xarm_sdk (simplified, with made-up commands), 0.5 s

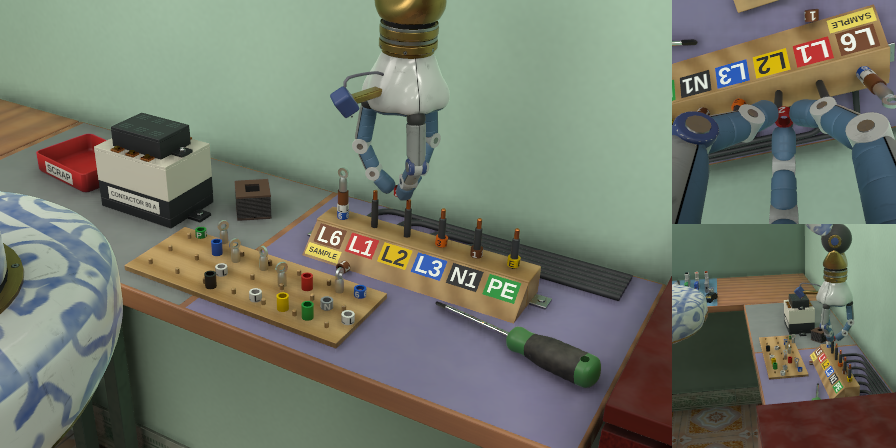R 574 -62 819, -1 0 -100, 62 79 0, 11, tips 0 -14 146, 12 7 146, -11 6 147. Base. Camera -151 -544 1243, 69 54 -48, 62 -78 1
arm.set_servo_cartesian([574.3, -62.3, 818.6, -179.8, -0.5, 141.9])
arm.set_gripper_position(65)
arm.move_thumb(0.0, -13.5, 146.3)
arm.move_index(11.9, 6.6, 146.3)
arm.move_middle(-11.3, 6.5, 146.9)
base.move(0.0, 0.0, 0.0)

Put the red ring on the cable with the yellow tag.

arm.set_servo_cartesian([582.7, -68.6, 817.1, -179.9, -0.1, 141.9])
arm.set_gripper_position(47)
arm.move_thumb(0.0, -12.1, 146.6)
arm.move_index(10.8, 6.1, 145.8)
arm.move_middle(-9.6, 6.0, 146.1)
base.move(0.2, 0.0, 0.0)
